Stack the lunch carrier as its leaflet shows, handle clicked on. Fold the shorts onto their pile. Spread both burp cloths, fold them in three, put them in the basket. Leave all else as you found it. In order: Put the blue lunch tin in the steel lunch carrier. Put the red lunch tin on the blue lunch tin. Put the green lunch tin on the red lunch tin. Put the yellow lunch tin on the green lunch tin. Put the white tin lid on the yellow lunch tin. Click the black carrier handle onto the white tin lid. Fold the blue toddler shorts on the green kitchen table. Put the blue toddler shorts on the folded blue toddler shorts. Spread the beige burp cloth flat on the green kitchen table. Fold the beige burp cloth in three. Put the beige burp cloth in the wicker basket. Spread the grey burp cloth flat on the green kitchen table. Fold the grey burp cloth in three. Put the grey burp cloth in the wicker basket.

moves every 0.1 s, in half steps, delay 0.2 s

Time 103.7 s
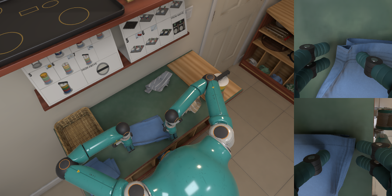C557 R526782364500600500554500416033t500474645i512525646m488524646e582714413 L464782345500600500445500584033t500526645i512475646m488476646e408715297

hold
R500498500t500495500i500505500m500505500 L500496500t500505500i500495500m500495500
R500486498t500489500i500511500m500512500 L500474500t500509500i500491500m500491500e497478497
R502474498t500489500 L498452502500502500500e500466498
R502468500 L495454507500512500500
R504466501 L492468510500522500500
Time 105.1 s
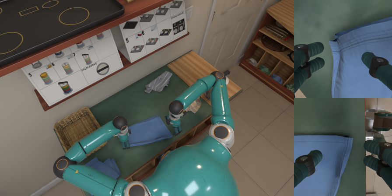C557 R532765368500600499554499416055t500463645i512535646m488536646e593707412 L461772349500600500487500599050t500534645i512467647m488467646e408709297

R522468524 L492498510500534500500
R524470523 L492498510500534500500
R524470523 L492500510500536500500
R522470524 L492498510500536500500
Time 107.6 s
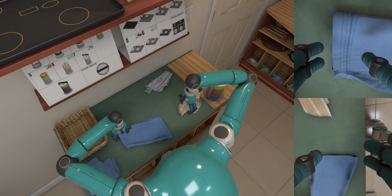C557 R549740388500600500554500416055t500463645i512535646m488536646e622695399 L455777359502600501584497554050t500534645i512467647m488467646e409714299

L502520500
L502520502
L500520502
L498518500
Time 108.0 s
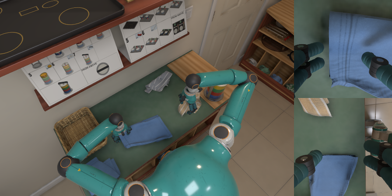C557 R549740388500600500554500416055t500463645i512535646m488536646e622695399 L456782359503600502584497554050t500534645i512467647m488467646e409716300

L498518498
L500516500
L500510500
L500504500
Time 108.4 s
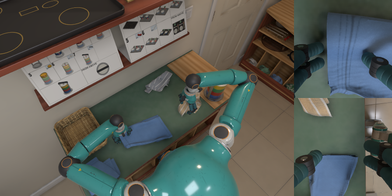C557 R549740388500600500554500416055t500463645i512535646m488536646e622695399 L456786359503600502584497554050t500534645i512467647m488467646e409719300

hold
hold
Lt500496500i500505500m500505500
hold
Lt500495500i500505500
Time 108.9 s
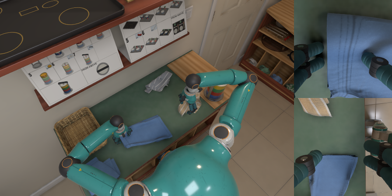C557 R549740388500600500554500416055t500463645i512535646m488536646e622695399 L456786359503600502584496554049t500533645i512467647m488468646e409719300

Lt500495500i500505500m500505500
Li500505500m500505500
Lt500495500i500505500m500505500
Lt500495500i500505500m500505500
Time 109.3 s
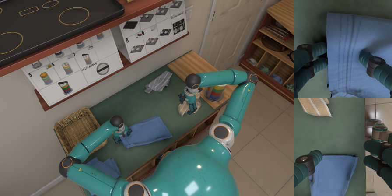C557 R549740388500600500554500416055t500463645i512535646m488536646e622695399 L456786359503600502584496554038t500529645i512474647m488474646e409719300

Li500505500m500505500
Lt500495500i500505500m500505500
Lt500495500i500505500m500505500
Lt500495500i500505500m500505500
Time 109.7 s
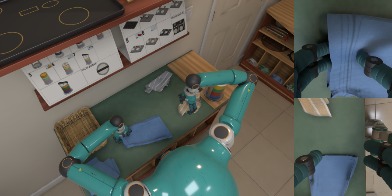C557 R549740388500600500554500416055t500463645i512535646m488536646e622695399 L456786359503600502584496554030t500526646i512479647m488479647e409719300

Lt500494500i500505500m500505500
Lt500494500i500505500m500505500
Lt500494500i500505500m500506500
Lt500499499i500506500m500506500
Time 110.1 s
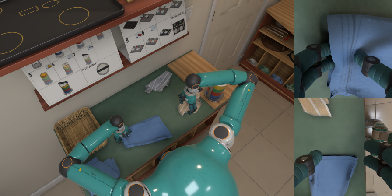C557 R549740388500600500554500416055t500463645i512535646m488536646e622695399 L456786359503600502584496554022t500522646i512484647m488483647e409719300

Li500506500m500506500
R500498500 Li500506499m500507499
Li500506499m500507499
R500500500 Li500506499m500507499
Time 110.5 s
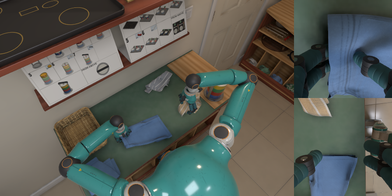C557 R549740388500600500554500416055t500463645i512535646m488536646e622695399 L456786359503600502584496554017t500523646i512489647m488488648e409719299

Lt500499500i500506500m500507500
Li500506500m500507499
Li500506500m500508499
Li500507499m500508499
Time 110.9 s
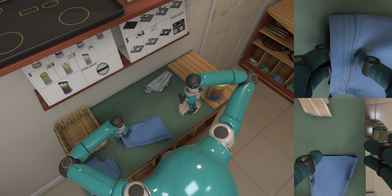C557 R549740388500600500554500416055t500463645i512535646m488536646e622695399 L455786359503600502584496554014t500524646i512493648m488492648e409719299

Lt500485495i500512494m500513494
Lt500471487i500522487m500523487
Lt500462479i500528482m500529481
Lt500468482m500524484
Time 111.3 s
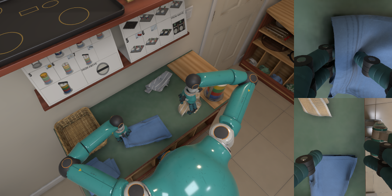C557 R549740388500600500554500416055t500463645i512535646m488536646e622695399 L456786359503600502584496554001t500517644i512499646m488500646e409719299

hold
Lt500470483
hold
hold
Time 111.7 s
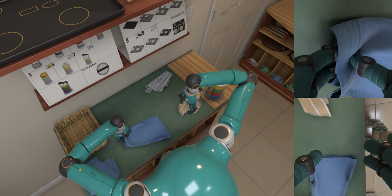C557 R549740388500600500554500416055t500463645i512535646m488536646e622695399 L456786359503600502584496554000t500516643i512500645m488501645e409719300

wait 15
L505482503498500502500
L511462506497500503500
L519452510497500503500
L525452513497500503500
L530454516498500502500e518472533
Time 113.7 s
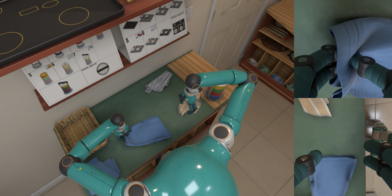C557 R549740388500600500554500416055t500463645i512535646m488536646e622695399 L457781360501600501584498554000t500515643i512500645m488501645e410716303

L533460517
L533462519
L535464521
L537466520
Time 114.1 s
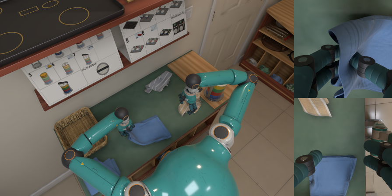C557 R549740388500600500554500416055t500463645i512535646m488536646e622695399 L464772364500600500584500554000t500515643i512500645m488501645e414711310

L537468520
L540472522
L542478523
L544482525
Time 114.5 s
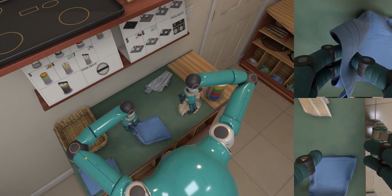C557 R549740388500600500554500416055t500463645i512535646m488536646e622695399 L472764368500600500584500554000t500515643i512500645m488501645e419708317

L544486525
L545486527
L540488524
L523492513
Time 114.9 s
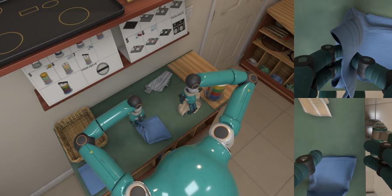C557 R549740388500600500554500416055t500463645i512535646m488536646e622695399 L481761374500600500584500554000t500515643i512500645m488501645e427706325

hold
hold
hold
hold
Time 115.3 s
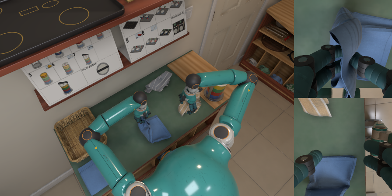C557 R549740388500600500554500416055t500463645i512535646m488536646e622695399 L485759376500600500584500554000t500515643i512500645m488501645e429705328

L519506512
L540512524
L550516530
L547516528
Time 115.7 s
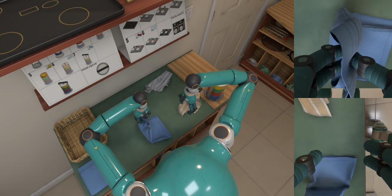C557 R549740388500600500554500416055t500463645i512535646m488536646e622695399 L488760378500600500584500554000t500515643i512500645m488501645e433706331

L545518527
L545522527
L544530525
L540534522
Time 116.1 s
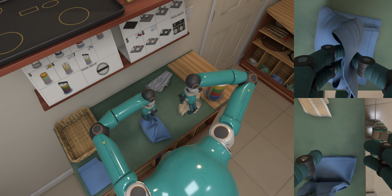C557 R549740388500600500554500416055t500463645i512535646m488536646e622695399 L498764384500600500584501554000t500515643i512500645m488501645e443708338

L537538520
L533536519
L526532515
L519526510
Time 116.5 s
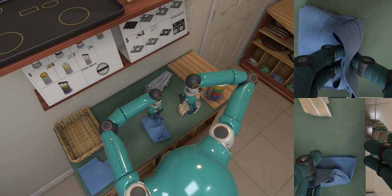C557 R549740388500600500554500416055t500463645i512535646m488536646e622695399 L507772389500600500584501554000t500515643i512500645m488501645e451713342

L514522507
L512522508
L511522506
L511520506
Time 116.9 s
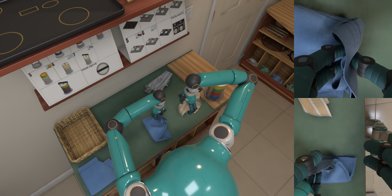C557 R549740388500600500554500416055t500463645i512535646m488536646e622695399 L511777392500600500584500554000t500515643i512500645m488501645e455716344

L507512505
hold
hold
hold
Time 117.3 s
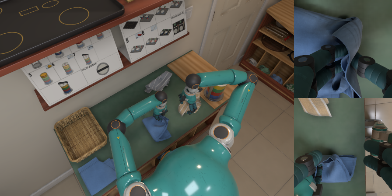C557 R549740388500600500554500416055t500463645i512535646m488536646e622695399 L513781393500600500584500554000t500515643i512500645m488501645e457717344

L505500503t500474485i500519488m500519487
L511500506t500490495i500499497m500500497
L514498509t500510501i500476501m500476501
L514498509t500518503i500469502m500469502
L512498508t500522503i500468502m500468501
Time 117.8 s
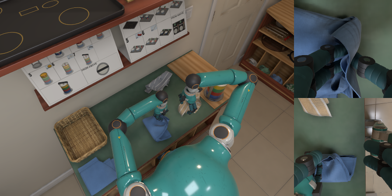C557 R549740388500600500554500416055t500463645i512535646m488536646e622695399 L515781394500600500584500554002t500515642i512495644m488495645e459717345

L512498508t500514502i500482501m500481501
L514498507t500504500i500493500m500493500
L512498508
L512498508t500497500i500502500m500502500
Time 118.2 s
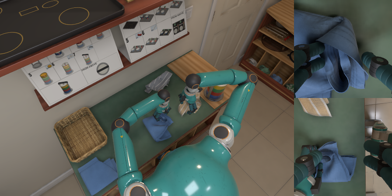C557 R549740388500600500554500416055t500463645i512535646m488536646e622695399 L517780396500600500584500554050t500534646i512467646m488467647e462717346

L512500508t500489498i500509499m500509499
L507500505t500481495i500515497m500515497
hold
Lt500491499i500508499m500508499
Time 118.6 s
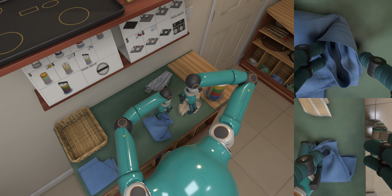C557 R549740388500600500554500416055t500463645i512535646m488536646e622695399 L520780397500600500584500554034t500525644i512474646m488474646e465717347

Lt500499501
Lt500502502i500501501
L502488502t500504502i500498501m500498501
L505464503t500511503i500490502m500490502
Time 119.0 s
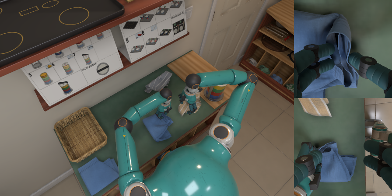C557 R549740388500600500554500416055t500463645i512535646m488536646e622695399 L520780397500600500584500554018t500517643i512482645m488481645e465717347

L500446498t500520502i500482502m500482502
L487444487t500520501i500481501m500481501
L470456474
L455472463t500507500
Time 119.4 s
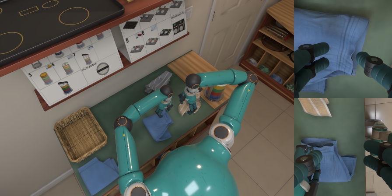C557 R549740388500600500554500416055t500463645i512535646m488536646e622695399 L519770396500600500584500554049t500534646i512468647m488467647e463712346

L445486457
L443490455
L447490456
L447490456
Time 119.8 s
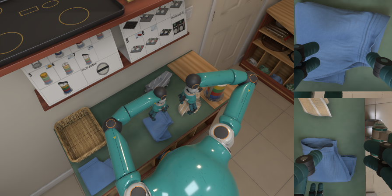C557 R549740388500600500554500416055t500463645i512535646m488536646e622695399 L508766387500600501584500554062t500540645i512461646m488461647e449709341

L453490461
L461492470
L475496479
hold
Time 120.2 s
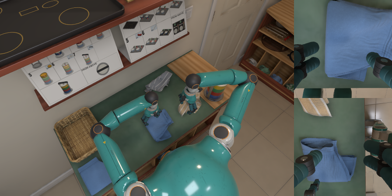C557 R549740388500600500554500416055t500463645i512535646m488536646e622695399 L498764379500600501584500554062t500540646i512461646m488461646e438708335

hold
hold
hold
L502522498503504495500t500496500i500504500m500504500e493510495
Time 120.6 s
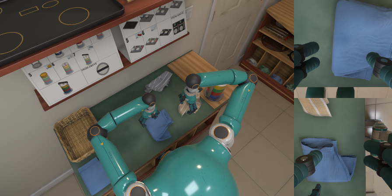C557 R549740388500600500554500416055t500463645i512535646m488536646e622695399 L497764378500600500584500554062t500540646i512461646m488461646e437708334

L503546493505506493500t500495500i500505500m500505500e483524489
L502556491504508491500t500495500
L504552491504508491500
L503542495505506495500t500485497i500511498m500512498
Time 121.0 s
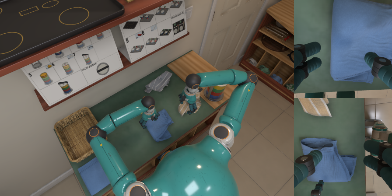C557 R549740388500600500554500416055t500463645i512535646m488536646e622695399 L497772376504600502586495551055t500536646i512464646m488464647e434713332

L502532498503504497500t500493499i500505500m500505500
L502528498t500482495i500514497m500514497
L500524500t500507501i500496501m500496501
L500522500
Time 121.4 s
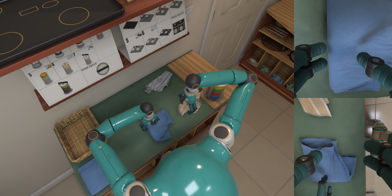C557 R549740388500600500554500416055t500463645i512535646m488536646e622695399 L498779375507600504587491548036t500526644i512472646m488472646e432718331

L500522500t500512503
L500522500
L500520500
L500512500
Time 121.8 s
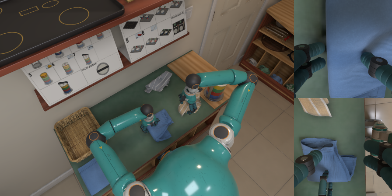C557 R549740388500600500554500416055t500463645i512535646m488536646e622695399 L498784375508600504587491548049t500534645i512468646m488468647e432721331

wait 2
Lt500496500i500504500m500504500
Lt500495500i500505500m500505500
Lt500495500m500505500
Lt500495500i500505500m500505500
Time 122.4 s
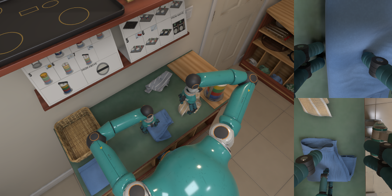C557 R549740388500600500554500416055t500463645i512535646m488536646e622695399 L498786375508600504587491548047t500532646i512469646m488469647e432722330

Lt500495500i500505500m500505500
Lt500495500i500505500m500505500
Lt500494500i500505500m500505500
Lt500494500i500505500m500505500
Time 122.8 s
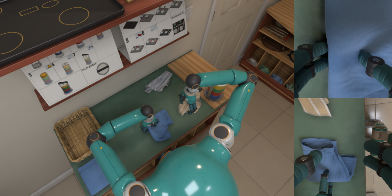C557 R549740388500600500554500416055t500463645i512535646m488536646e622695399 L498786375508600504587491548037t500528646i512474647m488475647e432722331

Lt500494500i500505500m500505500
Lt500494499i500505500m500505500
Lt500493499i500505500m500505500
Lt500493499i500505500m500505500
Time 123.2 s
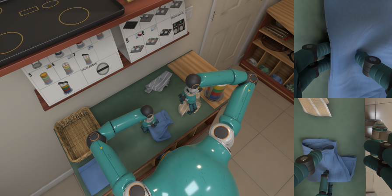C557 R549740388500600500554500416055t500463645i512535646m488536646e622695399 L498786375508600504587491548027t500524646i512479647m488479647e432722330

Li500505500m500506500
Lt500494500i500506500m500506500
Li500506500m500506500
Lt500494499i500506499m500507499
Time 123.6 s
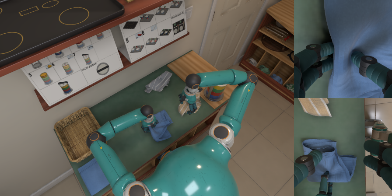C557 R549740388500600500554500416055t500463645i512535646m488536646e622695399 L498786375508600504587491548018t500519646i512483647m488484647e432722330

Lt500499499i500507499m500507499
Li500507499m500508499
Li500507499
Li500507499m500507499
Li500507499m500508499
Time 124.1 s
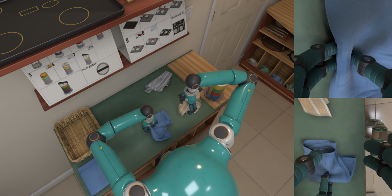C557 R549740388500600500554500416055t500463645i512535646m488536646e622695399 L498785375507600504587491548013t500519646i512488647m488489648e432722330

Li500504499m500503498
Lt500486495i500510496m500511495
Lt500475489i500518491m500520490
Lt500467482i500525486m500525486
Lt500470483i500522488
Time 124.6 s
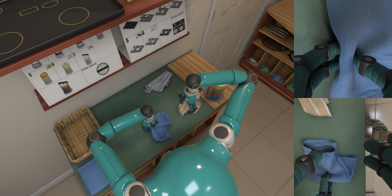C557 R549740388500600500554500416055t500463645i512535646m488536646e622695399 L498785375507600504587491548004t500516645i512494646m488494646e432722330

hold
hold
L500482500498500502500t500471484
L502460500497500505500
L502448502497500505500
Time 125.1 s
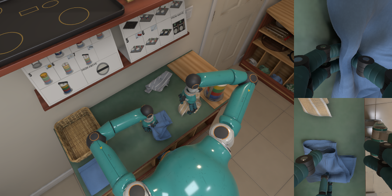C557 R549740388500600500554500416055t500463645i512535646m488536646e622695399 L498785375508600504587491548003t500515645i512495645m488495646e433721331

L502444502497500505500i500520489
L502444502497500505500
L504446501497500505500
L504446499497500505500
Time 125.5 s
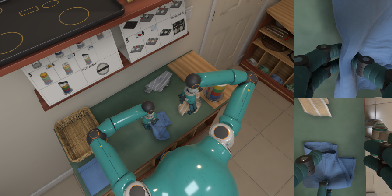C557 R549740388500600500554500416055t500463645i512535646m488536646e622695399 L498773376504600502587496548003t500515645i512495645m488495646e435713333

L502448500497500505500
L500470500
L500490500
hold
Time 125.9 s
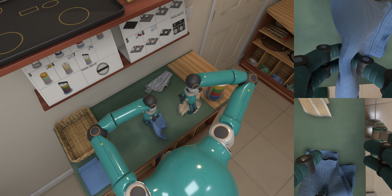C557 R549740388500600500554500416055t500463645i512535646m488536646e622695399 L499762376500600500587500549003t500515645i512495645m488495646e437707334

hold
hold
R500492500e498498500 L500492502e504490499
R500474500502500502500e497494503 L500474502502500502500e505476495
R502456498e495486503 L500454500e508460490
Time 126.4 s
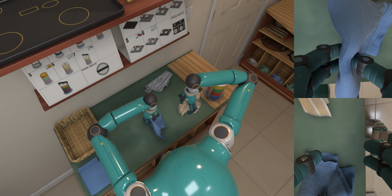C557 R549740388500600500554500416055t500463645i512535646m488536646e622695399 L499762376500600500587500548003t500515645i512495645m488495646e437707334

R502446498502500502500e493482504 L500444498502500502500e511452485
R500444498e492478500 L500442498e513448483
R500452500e493474495 L500450500e514448480
R500460500500500500500e496476493 L502460500500500500500e516452480
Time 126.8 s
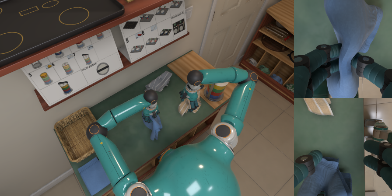C557 R550729388498600502554502416055t500463645i512535646m488536646e621690399 L498751376499600502587500548003t500515645i512495645m488495646e439696331

R500464500e496480491 L500466500e518454478
R500472500500500498500e494488489 L500474500e521460475
R498490502497500497500e493498487 L500490500497500497500e523472474
R497506505495500497500e493512495 L500506500495500497500
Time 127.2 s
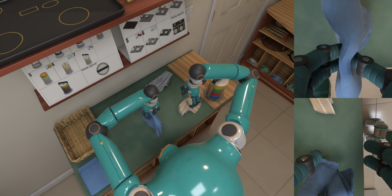C557 R550720388498600502554503416055t500463645i512535646m488536646e619686398 L499742376498600502587500549003t500515645i512495645m488495646e443686326

L500512500
hold
L498488502
hold
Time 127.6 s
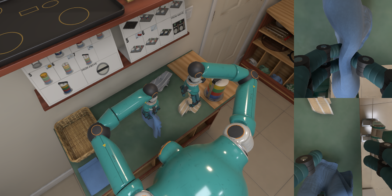C557 R549721388501600499555499416055t500463645i512535646m488536646e618688397 L499744376500600499587500548003t500515645i512495645m488495646e445686324

hold
hold
hold
hold
